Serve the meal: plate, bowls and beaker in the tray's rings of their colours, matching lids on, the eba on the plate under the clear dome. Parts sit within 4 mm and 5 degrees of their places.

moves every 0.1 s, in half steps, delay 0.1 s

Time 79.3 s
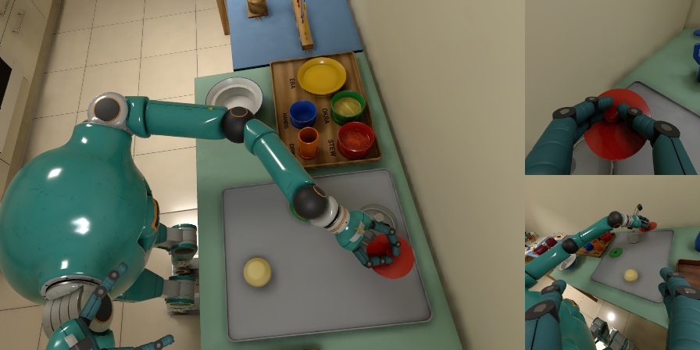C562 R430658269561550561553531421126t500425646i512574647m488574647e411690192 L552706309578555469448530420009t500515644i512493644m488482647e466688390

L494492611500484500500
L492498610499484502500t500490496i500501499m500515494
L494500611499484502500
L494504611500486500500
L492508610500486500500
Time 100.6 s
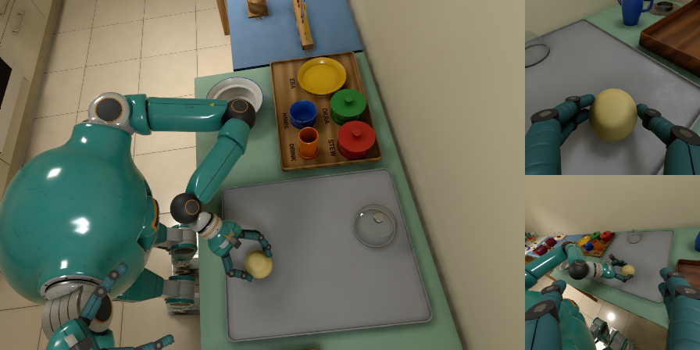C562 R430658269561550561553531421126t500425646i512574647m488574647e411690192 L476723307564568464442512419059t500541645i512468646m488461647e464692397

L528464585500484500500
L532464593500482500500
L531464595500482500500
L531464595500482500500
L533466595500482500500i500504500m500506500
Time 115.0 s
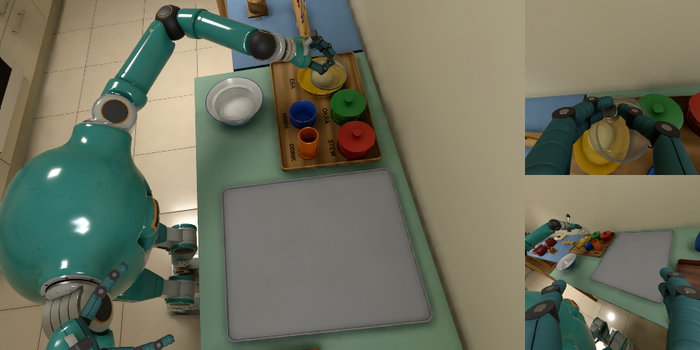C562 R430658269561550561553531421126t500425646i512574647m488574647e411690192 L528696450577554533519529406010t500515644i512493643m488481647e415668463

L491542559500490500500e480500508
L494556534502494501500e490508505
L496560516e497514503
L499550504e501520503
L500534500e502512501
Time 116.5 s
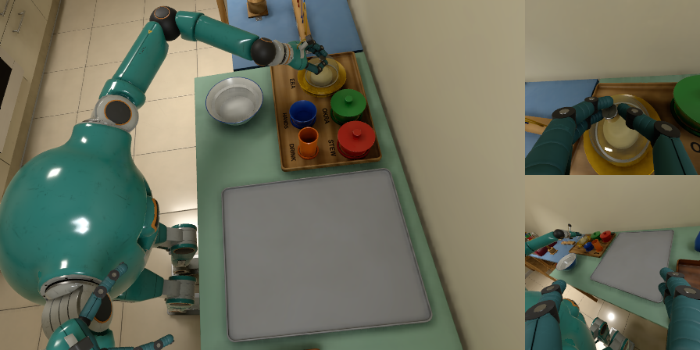C562 R430658269561550561553531421126t500425646i512574647m488574647e411690192 L527713462574555539525531408010t500515644i512493643m488481647e414672464

L500512500
L500510500m500515495
L500508500
L500506500
L498506499
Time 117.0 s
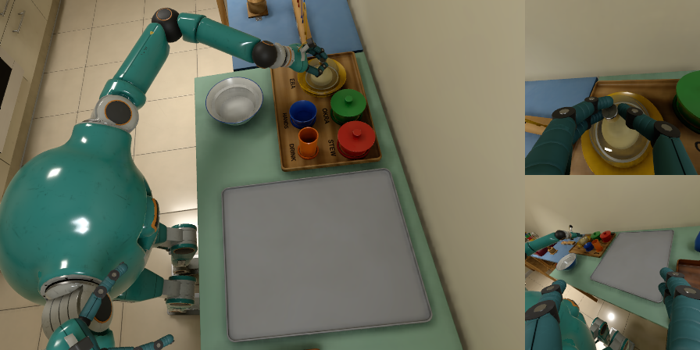C562 R430658269561550561553531421126t500425646i512574647m488574647e411690192 L527715462574555539525531408010t500515644i512493643m488482647e414673464

hold
L500504500
L500504500
L500506500
L499508502
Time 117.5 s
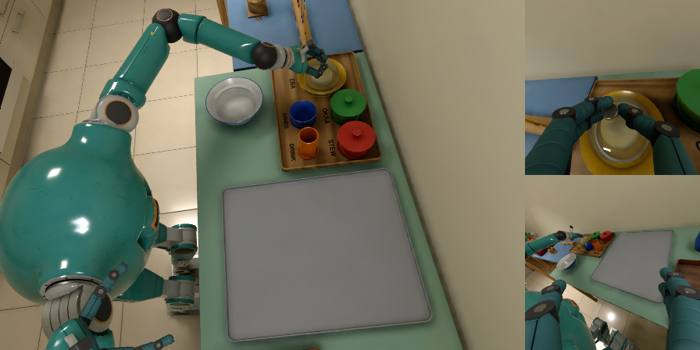C562 R430658269561550561553531421126t500425646i512574647m488574647e411690192 L527716462574555539525531408010t500515644i512493643m488482647e414673464

L500500500
hold
hold
hold
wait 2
L499500502500502500500t500494498m500510497
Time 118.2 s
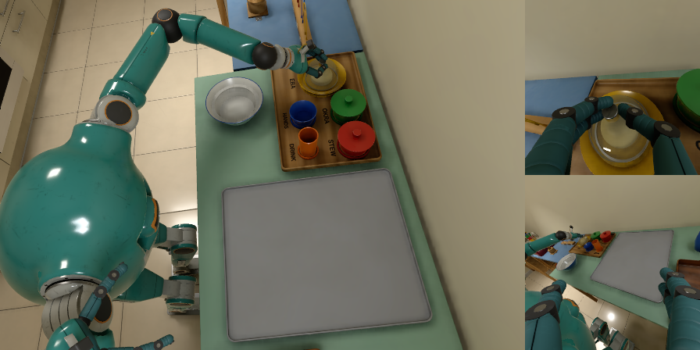C562 R430658269561550561553531421126t500425646i512574647m488574647e411690192 L527716462574555539525531408010t500515644i512493643m488482647e414673464

L499500502500504500500t500499500m500502500
L499500502500506500500t500501500i500499500m500499500
L500498500500506500500t500502500i500497500m500498500
L500494500500506500500t500503499i500496500m500497499
L500492500500506500500t500505500i500492501m500495500
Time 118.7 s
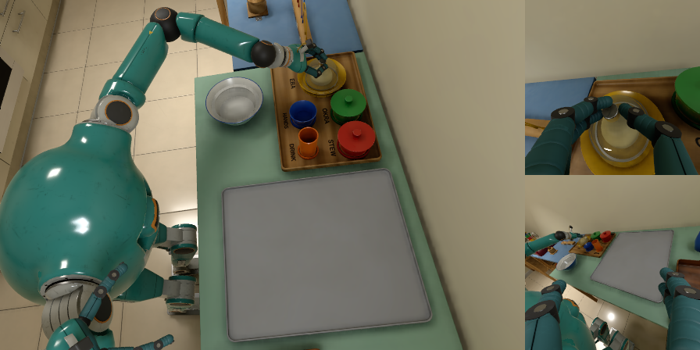C562 R430658269561550561553531421126t500425646i512574647m488574647e411690192 L527716462576555535520531407015t500518645i512491643m488479647e412672465

Lt500507500i500488502m500494500
Lt500506501i500489503m500497500
L502498501i500492502
Li500495502m500501500
L498498499i500497501
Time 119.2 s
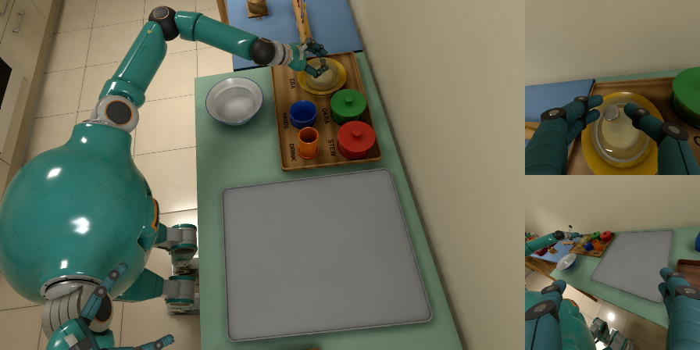C562 R430658269561550561553531421126t500425646i512574647m488574647e411690192 L527715462576555534519531407031t500525645i512478646m488475647e412671465

L491490497
L484478492
L473458486498500499500i500499500
L462442482496498500500t500504500i500496500m500496500
L454426479491494501500t500513500i500487500m500488500
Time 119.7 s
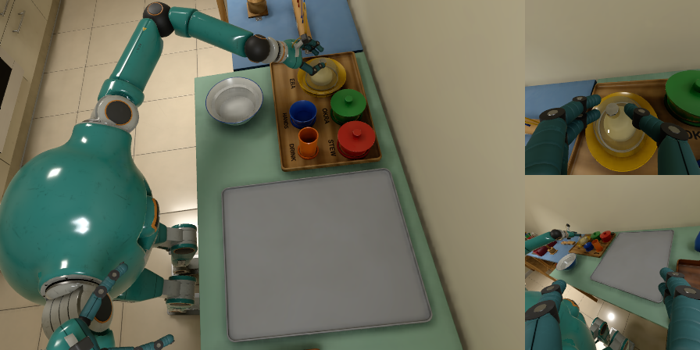C562 R430658269561550561553531421126t500425646i512574647m488574647e411690192 L521706460576555534520530407033t500526645i512475647m488475647e407666466

L453416476484492503500t500520500i500480500m500480500
L457420478482490504500t500519500i500480500m500481500
L464432482482490502500
L476452489487492501500t500506500
L486470493491494501500
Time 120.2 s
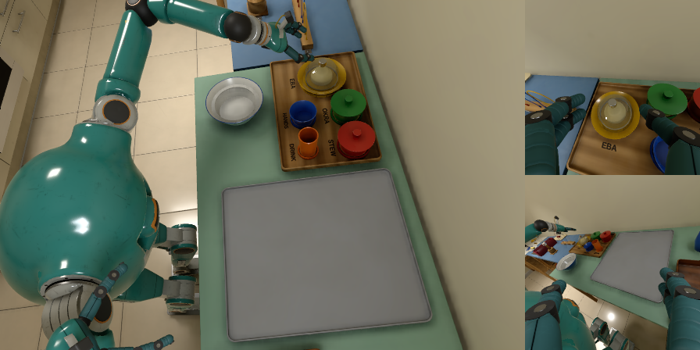C562 R430658269561550561553531421126t500425646i512574647m488574647e411690192 L511689455573560532527517405077t500547646i512453647m488454647e401659466

L493486495
hold
hold
hold
hold
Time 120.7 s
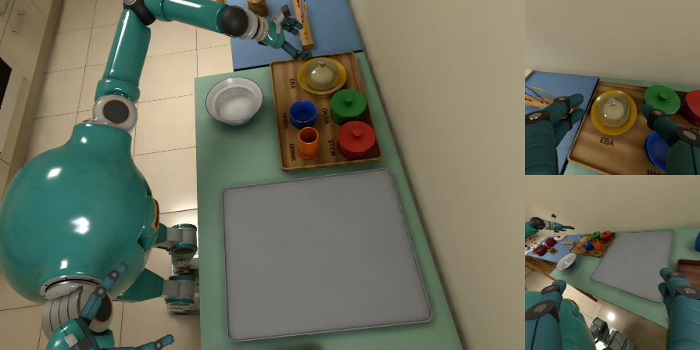C562 R430658269561550561553531421126t500425646i512574647m488574647e411690192 L510686454572561531529515405079t500549646i512452647m488453647e400657465

hold
hold
hold
hold
hold
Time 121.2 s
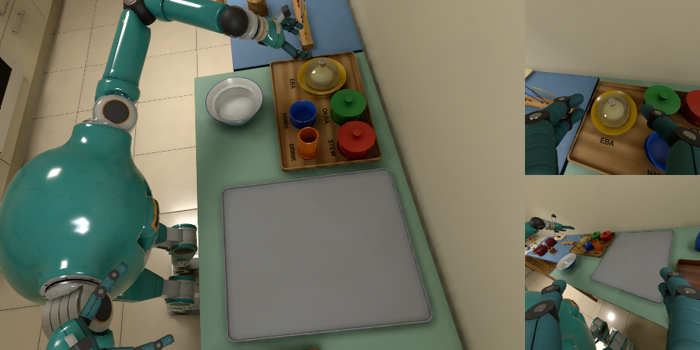C562 R430658269561550561553531421126t500425646i512574647m488574647e411690192 L510686454572561531529515405079t500549646i512452647m488453647e400657465

done
